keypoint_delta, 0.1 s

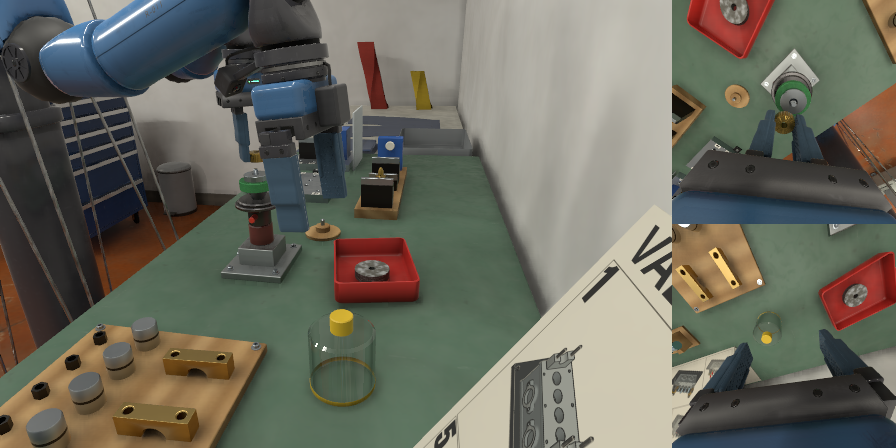R -25 153 433, 12 99 -5, 37 0 93, 94. L -129 154 679, 0 100 1, -91 1 -41, 27. Camera 340, -1 38 92, 100 2 0

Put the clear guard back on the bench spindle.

R516521464498498499509499494 L501499478510500503490501492
